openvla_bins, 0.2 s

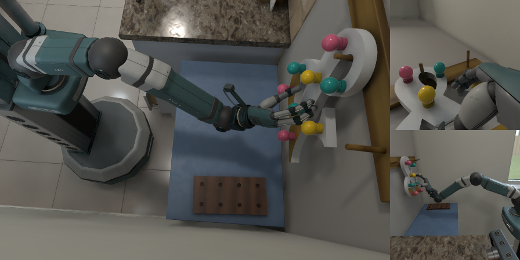R 252 -76 588, 83 -46 -30, 0 55 -83, 71, tips 15 4 124, 23 89 125, 6 90 125. Base. Camera 895, 0 -32 -95

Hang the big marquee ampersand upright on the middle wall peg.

103 127 125 130 121 132 189 128 128 128 128 128 128 128 128 128 128 128 128
